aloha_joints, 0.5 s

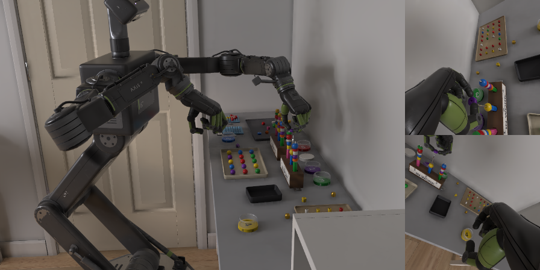R joints 82 80 -57 132 81 -82 43, 390 -287 238, 0 1 -100, 99 16 0, 13, tips 17 27 106, 18 67 107, 7 44 74, -10 40 66, -21 39 60. L joints 89 15 -82 67 81 -62 8, 609 -17 164, -2 3 -100, -71 70 4, 5, tips 18 -31 107, 18 -60 108, 6 -44 71, -10 -41 63, -21 -39 58. Torso joints 373. Base. Camera 673 -1431 660, -24 91 -34, 97 24 -4
[1.557, 0.253, -1.426, 1.166, 1.409, -1.088, 0.145, 0.06, 0.018, -0.031, 0.107, 0.018, -0.060, 0.108, 0.006, -0.044, 0.071, -0.010, -0.041, 0.063, -0.021, -0.039, 0.058, 1.429, 1.402, -0.992, 2.306, 1.412, -1.427, 0.746, 0.13, 0.017, 0.027, 0.106, 0.018, 0.067, 0.107, 0.007, 0.044, 0.074, -0.010, 0.040, 0.066, -0.021, 0.039, 0.060, 0.373, 0.000, 0.000, 0.000]

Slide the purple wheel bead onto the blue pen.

[1.532, 0.256, -1.435, 1.172, 1.384, -1.065, 0.148, 0.04, 0.018, -0.032, 0.105, 0.018, -0.058, 0.107, 0.006, -0.043, 0.072, -0.010, -0.041, 0.063, -0.021, -0.039, 0.057, 1.429, 1.402, -0.992, 2.307, 1.412, -1.426, 0.746, 0.14, 0.017, 0.027, 0.106, 0.018, 0.067, 0.107, 0.007, 0.044, 0.074, -0.010, 0.041, 0.065, -0.021, 0.039, 0.060, 0.373, 0.000, 0.000, 0.000]
